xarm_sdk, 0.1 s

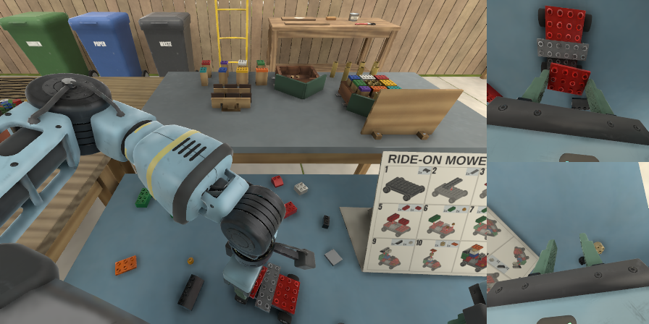R 359 -281 862, 0 -1 -100, -100 3 0, 41. L 353 68 833, 0 -1 -100, -99 16 0, 63. Base. Head 20 43. Camera 199 28 1297, 69 25 -68, 34 -94 0
right.set_servo_cartesian([359.3, -280.6, 862.0, -179.9, -0.4, -91.6])
right.set_gripper_position(315)
left.set_servo_cartesian([353.1, 67.9, 833.0, 179.9, -0.4, -99.4])
left.set_gripper_position(485)
base.move(0.0, 0.0, 0.0)
head.move(19.8, 43.0)

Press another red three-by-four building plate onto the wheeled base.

right.set_servo_cartesian([359.5, -280.8, 862.1, -179.9, -0.4, -91.6])
left.set_servo_cartesian([363.7, 73.9, 812.0, 179.9, -0.4, -92.4])
left.set_gripper_position(410)
base.move(0.1, 0.0, 0.0)
